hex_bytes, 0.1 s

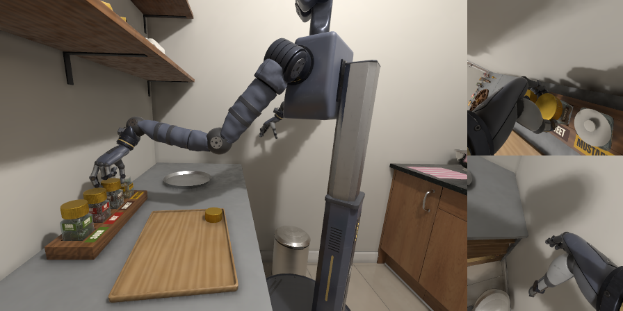R 235 174 1388, 0 100 0, -78 0 63, 96, tips 15 -12 123, 21 106 124, 4 106 125, -13 107 122, -28 104 102. L -432 268 703, 0 100 0, 66 0 75, 55, tips 15 -9 125, 24 -79 126, 6 -79 126, -10 -41 66, -21 -39 60. Base. Camera 395, 1 22 98, 100 -2 0

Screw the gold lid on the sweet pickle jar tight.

8008008008008008000008008008008008008008008008008008008008008008008068038037FD807A6598A8037827F37FA8427F48008397EE8008007E98048007E8800800800
